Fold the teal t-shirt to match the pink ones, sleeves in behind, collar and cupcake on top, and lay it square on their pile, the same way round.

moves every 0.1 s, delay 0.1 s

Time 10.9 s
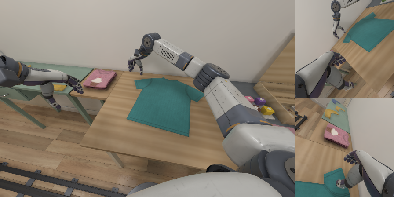C546 R483596398500600500415500553060t515513625i521587626m504589625r488590622l472591608e563564333 L434575316500600499445500416061t515488625i521413626m504410625r488410621l472408608e369567245 E482546

R502509506t500500499i500499500m500499500l500498501 L535517511500518500500t500498500i500504500m500503500
R502509506t500504499i500496499m500497500r500496500l500496501 L533516511501518500500t500493499i500507500m500505500r500504500l500504501
R501509506t500501500i500501500m500499500r500497500 L532517511501519499500t500499499i500501500m500501500r500503500
R500509505t500509500i500496500m500496500r500496500l500495500 L530516510500519500500t500492499i500505500m500503500r500505500l500504500
R501509505t500501500i500498500m500499500l500497500 L529517509500519500500t500504500i500500499m500503500
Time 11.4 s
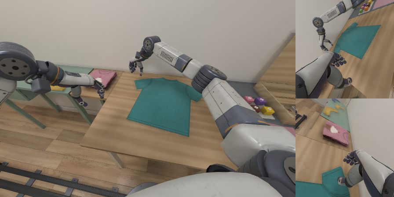C546 R483600401500600500415500553056t515514624i521586626m504586625r488585622l472586609e562566333 L449582320500600500424500435054t515485624i521417626m504414625r488415621l472414609e377573258 E482546

R502509505t500509499i500493500m500498500r500496500l500496500 L528517509500519500500t500501500i500503500m500505500r500505500l500504500
R502508505t500497500i500497500m500495500r500497500 L527517509500519499500t500501500i500501500m499500500
R501508504t500499500i500495500r500495500l500496500 L525516508500519500500t500492500i500504500m499500500r500504500l500504500
R500508504m500495500 L524516508500519500500t500497500i500502500m500501500
R500509503t500502500i500495500m500495500r500495500l500496500 L523517507500518500500t501488498i500507499m501506499r500504500l500504500
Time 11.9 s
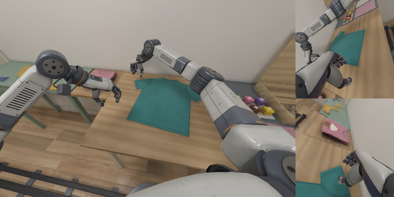C546 R484604403500600500415500553047t515517624i521578626m504580625r488578622l472580609e560568333 L462590325499600500407499463047t515481624i521422625m504417625r488421622l472419609e386578268 E482546

R500509503m500495500 L521517507500518499500t500501500i500503500m500505500
R501508503t500506499i500496499m500499499r500496500l500496500 L519516506500518499500t499500500i500504500m500505500r500504500l500504500
R500508503t501518497i500491498m500496499 L516516505501518500500m500504501
R501508502t500502500i500498500m500499500r500497500l500497500 L515516504501518500500t500498500i500504500m500505500r500504500l500504500e516503513
R501508501t500507499i500495500m500496500l500498500 L514515504500518500500m500505500
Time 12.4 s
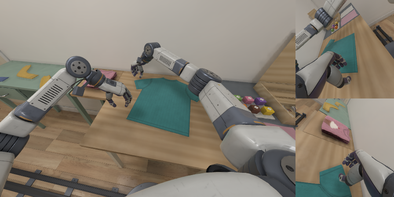C546 R484609404500600500415500553028t516529623i521569624m504574625r488573622l472575609e559570332 L471598328500600500400500494038t515480624i521427625m504426625r488426622l472424609e395582275 E482546

R501507501t499493502i500502501m500497501 L512515504500517500500t501493499i500503499m500501499r500504500l500504500
R500507501t500503500i500498500m500499500 L511515504500517500500t500497500i500502500m500504500
R500507501t499495501i500502500m500499500 L509515503500516500500t500495500i500503500m500502500r500504500l500504500
R500506501 L508514502500515500500t501486497i500508499m500505499
R500506501 L507513502500513500500t500499500i500501500m500501500
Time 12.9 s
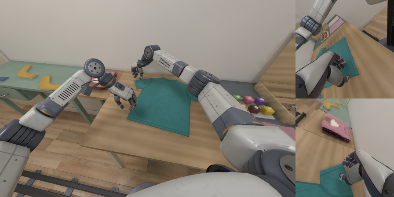C546 R484612405500600500415500553032t515524624i521570625m504572625r488572622l472574609e559571332 L476606329500600500403500522024t516471623i521433625m504431625r488432622l472430609e403583281 E482546

R500506501t500498500 L506513502500509500500t501489497i500505499m500505499
R500506501 L505513502t499507502i500498501m500501501
R500506501 L504513501t500498500i500502500m500501500
R500505500 L504511501t499508502i500497501m500499501
R500504500 L504510501
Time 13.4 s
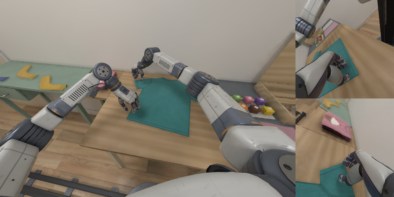C546 R484615405500600500415500553034t515522624i521571625m504572625r488572622l472574609e558572332 L479612330500600500405500530020t515469623i521435625m504433625r488432621l472430609e406586282 E482546

R500504500 L503510501
R500504500 L502510501
R500504500 L501509500
R500503500 L501508500
R500503500 L501506500
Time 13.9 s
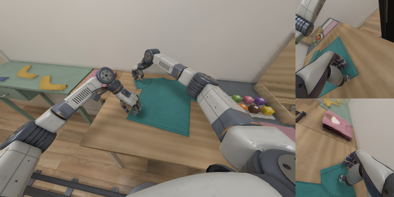C546 R484617405500600500415500553034t515522624i521571625m504572625r488572622l472574609e558573332 L480616330500600500405500530026t515473624i521433625m504433625r488432621l472430609e407588281 E482546

L500504501
hold
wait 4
R500502500 L500501500
R500504500 L499503500499500498500
R501506500501500501500 L499506500499500496500
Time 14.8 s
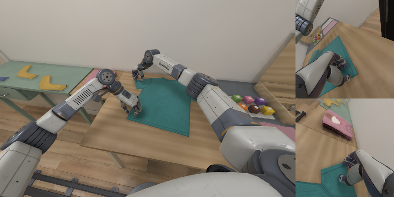C546 R484617405500600500415500553034t515522624i521571625m504572625r488572622l472574609e558574332 L480618331500600500405500530026t515473624i521433625m504433625r488432621l472430609e407589281 E482546

R501507500 L498507500498500494500
R501507499501500502500 L498507500499500494500
R501507499 L498506500499499495500
R501506500 L499506500499499497500
R500505500 L500504500499500498500
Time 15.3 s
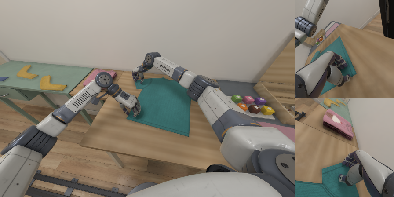C546 R485621405498600501415497553034t515522624i521571625m504572625r488572622l472574609e560576331 L479621330509600498405509529026t515473624i521433625m504433625r488432621l472430609e407593278 E482546

R499504500 L500504500
R500504500 L500504500
R500504500 L500504500
R500505500
hold
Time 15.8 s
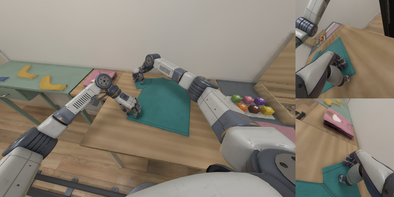C546 R484622405498600502415497553034t514522624i521571625m504572625r488572622l472574609e559577331 L479622331510599497405510529026t515473624i521433625m504433625r488432621l472430609e407593278 E482546

R500506501t501503500r500495500l500495500
Rt501507499i500497500m500499500
Rt501509499m500498500
R500505501i500497500 Lt501501501
Rt501505500m500498500r500498500l500498500
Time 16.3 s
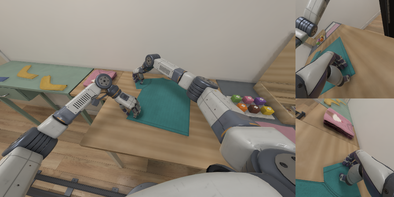C546 R484622405498600502415497553026t515528623i521568625m504570625r488567622l472569609e559577331 L479622331510599498405510529026t515473624i521433625m504433625r488432621l472430609e407593279 E482546

Rt501501500l500497500
Rr500497500 L500505500
Rt500499500l500498500
Rt500498500
Rt500498501 Lt501502500
L500505500500500501500
R501505500500500500500t500497501i500501500r499501500l500501500 L501505500501500504500
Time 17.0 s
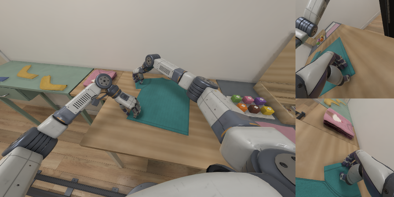C546 R484622405498600502415497553024t515529623i521568625m504569625r488564622l472566609e559577331 L479622331510599498405510529026t515473624i521433625m504433625r488432621l472430609e407593279 E482546

Rt500496501r499504500l500504500 L501505500502500507500
Rr500506500l500506500 L501504500501500506500
Rt500498501m500501501r500501500l500501500
Rt501502500i500499500m500499500r500497500l500497500 Lt501502501
Rt501508498i500496499m500498499 Lt501500500r500504500l500504500
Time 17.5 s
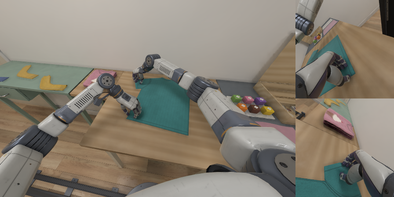C546 R484622405497600502415497553025t515529624i521568625m504569625r487568622l472570609e559577331 L479622331503600500405503530026t515474624i521433625m504433625r488432621l472430609e407591280 E482546

R502505500t502515495i500492498m500495498r500497500l500497500 L500504501t501493498i500503499m500502499r500506500l500506500
Rt503522492i500489497m500494498 L501504500t501485496i500507498m500504499
R501504500t503523490i500487496m500493498 Lt502476493i500512497m500507498
R501504499t502516493i500490497m500494499r500499500l500499500 L501503500t503473489i500515495m500508497
R502504499t501514494i499490497m500495499r500498500l500498500 L501503500t502479490i500513496m500507498r500502500l500502500
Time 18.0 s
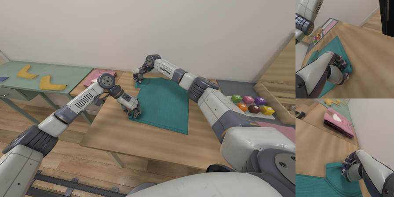C546 R485623405497600502415497553000t517547618i521560623m504562623r487564622l472566609e560578331 L480623330503600499405503530002t517456620i521441623m504438623r488438621l472436609e407592279 E482546

Rt501514494i499489497r500497500l500497500 L502503500t502484492i499512496m500506499r500503500l500503500
R502505499t502515493i499487496m500497499r500496500l500496500 L502503499l500503500
Ri500486496m500497500 L502504499t502483492i499514496m500504500r500503500l500503500
R502506500t502516492i500485496m500496500r500497500l500497500 L503504500t502481491i500515495m501504499r500503500l500503500
R503507499t502517491i500484495 L503504500m501504499r500503500
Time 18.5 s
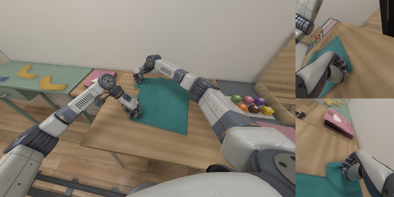C546 R485623405497600502415496553000t517548619i521561624m504557622r487559622l472561609e561578331 L481623330503600500404503530000t517455620i520442624m504444623r488442622l472440609e408592280 E482546

Rt502518491i499483494m500497499r500498500l500497500 L504504499t502479489i499516494m500505498r500503500l500503500
R504507498m500497499r500498500 L503504499
Rt502518490i499482493r500498500 Lt503479489i499516494m500505498r500502500
Rt503518490r500498500l500498500 Lt503478489l501501500
Ri499481493m500498499 Li499516494
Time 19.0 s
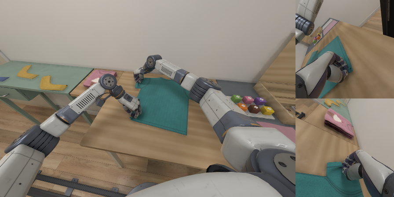C546 R486622404497600502416496553000t516550619i521561625m504554622r487556622l472558609e562578331 L482623330503600500404503530000t516455620i522443624m504446623r488446622l472444609e408592280 E482546

Rt503518490 L501504500m500506498r500501500l500501500
R501506500m500497499r500499500 Lt503477488i498517493l500502500
Rt503519490 Lr500501500
Rm500498500 L500504501r500501500
Ri500480493 Li498518493m501506497
Rt503519489r500499500l500499500 Lr500501500
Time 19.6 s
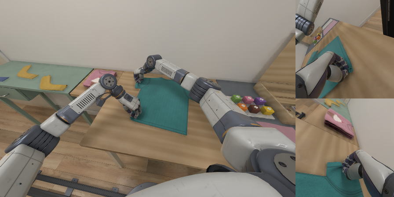C546 R486622404497600502415496553000t516550620i521561625m504552622r487555622l472557609e562578331 L482622330503600499405503530000t516455621i522443625m504446623r488448622l473446609e408592280 E482546

Rt503520489m500497499 Lt503476488
Ri497480492r500498500l500498500 Lt503476487l500501500
Lm500506497
Lt503475487r500501500
Rm501497499
Rt503520488 Li498519492m501507497
Ri496480492 Ll500501500
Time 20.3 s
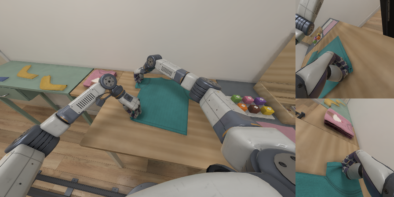C546 R486622404497600502416496553000t517551620i524559625m505551622r487553622l472554609e562578331 L482622330503600499405503530000t516454621i521443625m503446624r488449622l473447609e408592280 E482546

Rm500498499
R501507500 Lt505475486r500501500
Rr500499500l500499500 Li503520492m501507497
hold
hold
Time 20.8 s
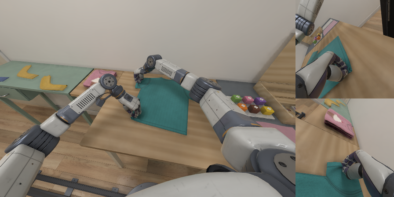C546 R486622404497600502415496553000t516551620i523559625m505550622r487552622l472554609e562578331 L482622330503600500405503530000t517454622i520443625m504447624r488450622l472448609e408592280 E482546

hold
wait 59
R502504500500500500500 L500503500500500502500
R503500500 L500502500
R504496500500500501500 L501500500501500503500
R504492499500500501500 L501499500501500503500
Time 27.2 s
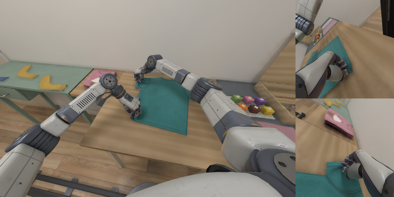C546 R487622404496600502415495553000t516551620i523559626m505550622r487552622l472554609e564578330 L482622330501600500404501529000t517455622i521444625m505448624r488450622l472448609e409591280 E482546

R504489499500500502500t503521488 L501497499501500503500t502474486
R505487499501500502500 L501496499501500503500
R506487499501500502500i497479492m500498499 L502494499501500503500i499520492m500507497l500501500
R506487497501500502500 L503494499501500503500r500501500
R508486497500500503500 L504494499501500504500
